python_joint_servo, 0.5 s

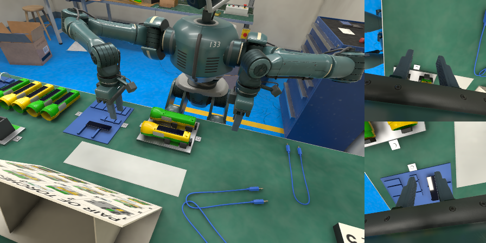R joints 114 49 -105 108 -75 88 -34, 434 -208 106, 1 0 -100, 100 2 1, 36. L joints 118 54 -101 121 -70 92 -23, 367 201 133, 0 0 -100, 100 2 0, 45. Torso joints 259. Base. Camera 895 145 571, -72 -17 -67, -29 96 6
right.servo_j([1.988, 0.850, -1.836, 1.883, -1.301, 1.537, -0.596])
right.gripper.move(0.036)
left.servo_j([2.056, 0.941, -1.755, 2.112, -1.224, 1.604, -0.399])
left.gripper.move(0.045)
torso.move(0.259)
base.move(0.000, 0.000, 0.000)

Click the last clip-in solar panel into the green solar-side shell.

right.servo_j([1.923, 1.071, -1.894, 1.834, -1.413, 1.517, -0.853])
left.servo_j([2.054, 0.941, -1.756, 2.113, -1.226, 1.603, -0.398])
